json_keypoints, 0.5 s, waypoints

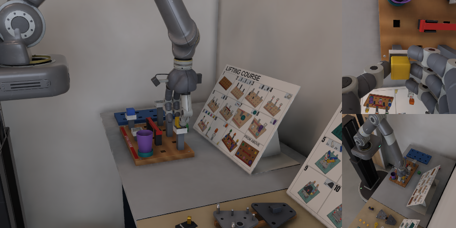R 507 -34 933, -1 9 -100, 3 100 9, 27, tips 0 -24 176, 30 22 178, 0 26 178, -30 23 178. Base. Camera 165 -952 1282, 30 90 -32, 95 -32 -1
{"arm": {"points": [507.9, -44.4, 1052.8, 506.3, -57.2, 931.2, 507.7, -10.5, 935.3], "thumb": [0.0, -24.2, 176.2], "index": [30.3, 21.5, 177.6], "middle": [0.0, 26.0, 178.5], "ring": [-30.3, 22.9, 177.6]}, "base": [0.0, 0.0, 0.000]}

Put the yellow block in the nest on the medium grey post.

{"arm": {"points": [507.1, -44.5, 1041.9, 505.7, -49.7, 921.0, 506.8, -18.0, 923.8], "thumb": [0.0, -19.6, 174.8], "index": [30.3, 20.7, 177.7], "middle": [0.0, 20.8, 177.3], "ring": [-30.3, 22.1, 177.6]}, "base": [0.1, 0.0, 0.000]}
